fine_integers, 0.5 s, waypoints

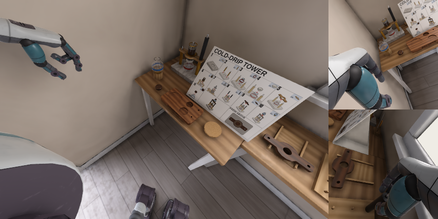R 554 -659 135, 0 1 -100, 79 62 0, 27, tips 22 34 153, 30 80 155, 6 83 155. L 420 479 293, 0 0 -100, -94 35 0, 22, tips 21 -29 154, 22 -87 155, 9 -55 93. Base. Camera 220 25 554, 52 19 -83, 35 -94 0
55446,-65856,13489,-13757,-28237,-89,2711,2163,3409,15320,2977,7984,15454,618,8335,15460,41965,47896,29289,-17910,25779,9,2162,2126,-2878,15356,2222,-8697,15502,898,-5462,9304,0,0,0

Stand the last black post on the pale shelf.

55448,-65856,13497,-13757,-28237,-90,7,2177,4154,15325,2971,6869,15485,620,7206,15483,41937,47905,29267,-17909,25779,9,2124,2192,-2898,15356,2291,-8650,15499,896,-5468,9321,-6,-14,-4
